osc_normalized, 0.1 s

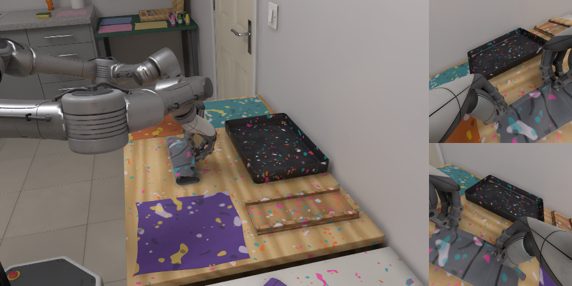R 655 -58 858, -25 22 -94, 97 0 -26, 0, tips 18 49 132, 27 61 135, 6 59 134, -11 54 132. L 659 83 859, -26 -22 -94, -97 0 26, 0, tips 18 -49 132, 24 -61 136, 6 -58 134, -11 -54 131. Base. Camera 524 -1008 1427, 17 85 -49, 97 -22 -4

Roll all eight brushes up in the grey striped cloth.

[0.011, -0.003, -0.003, -0.004, 0.026, -0.013, 0.99, 0.000, 0.000, 0.000, 0.000, 0.000, 0.000, 0.000, 0.000, 0.000, 0.000, 0.000, 0.000, 0.011, -0.003, -0.011, -0.003, 0.004, 0.000, 0.99, 0.000, 0.000, 0.000, 0.000, 0.000, 0.000, 0.000, 0.000, 0.000, 0.000, 0.000, 0.000, 0.000, 0.000, 0.000]
